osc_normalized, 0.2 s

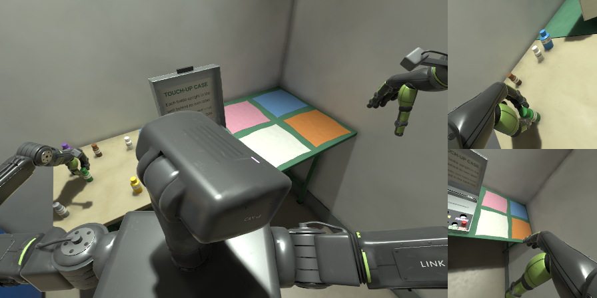R 314 -449 1198, 0 0 -100, 100 0 0, 96, tips 15 -12 123, 21 106 124, 4 106 125, -13 107 122, -28 104 102. L 435 513 860, 1 0 -100, -99 -10 -1, 16, tips 15 -27 125, 24 -59 126, 7 -57 126, -10 -41 66, -22 -39 60. Base. Camera -129 -58 1497, 73 1 -68, 1 -100 -1

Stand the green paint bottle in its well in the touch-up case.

[0.000, 0.000, 0.000, 0.000, 0.000, 0.000, -1.00, 0.000, 0.000, 0.000, 0.000, 0.000, 0.000, 0.000, 0.000, 0.000, 0.000, 0.000, 0.000, 0.000, 0.000, 0.000, 0.000, 0.000, 0.000, 0.000, 0.000, 0.000, 1.00, 0.005, -0.076, -0.016, -0.006, 0.041, -0.012, 0.000, 0.003, -0.010, 0.001, 0.001, -0.012, 0.001, 0.000, -0.009, 0.000, 0.000, 0.000]
